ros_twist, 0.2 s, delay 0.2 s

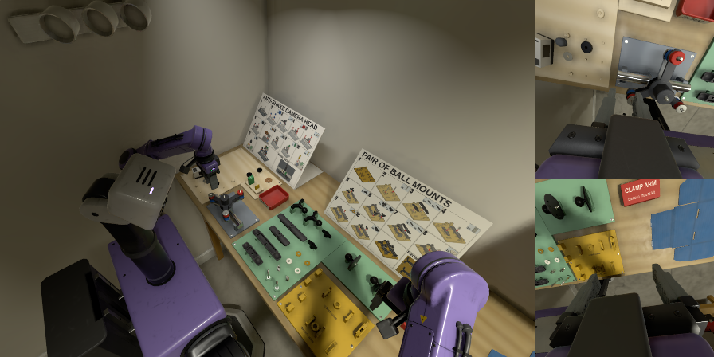R 401 -410 228, 0 0 -100, 0 -100 0, 94. L 327 303 131, 0 -1 -100, 0 -100 1, 32. Base. Camera 102 -371 811, 42 57 -70, 79 -61 -2

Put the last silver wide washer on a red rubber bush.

right_twist: {linear: {x: 0.000, y: 0.000, z: 0.000}, angular: {x: 0.00, y: 0.00, z: 0.00}}
right_gripper: {position: 0.094}
left_twist: {linear: {x: 0.033, y: 0.204, z: -0.087}, angular: {x: 0.00, y: 0.00, z: 0.00}}
left_gripper: {position: 0.032}
cmd_vel: {linear: {x: 0.000, y: 0.000}, angular: {z: 0.00}}
